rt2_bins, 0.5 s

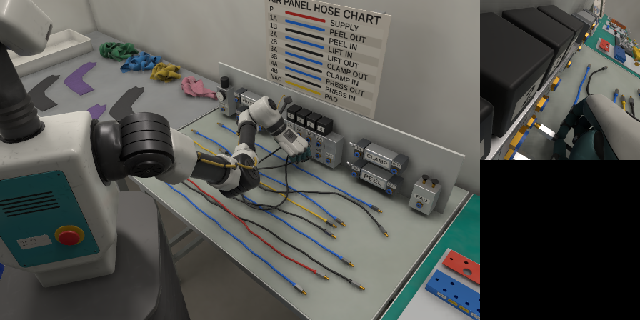R 381 -614 29, 11 -16 -98, -80 -60 1, 0, tips 18 39 107, 19 54 108, 7 46 62, -10 43 56, -22 42 50. Base. Camera -573 -279 854, 77 -11 -63, -19 -98 -7

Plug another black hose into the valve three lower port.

0 134 118 130 128 128 128 255 128 130 126 129 126 126 128 128 128 128 128 128 128 128 128 128 128 128
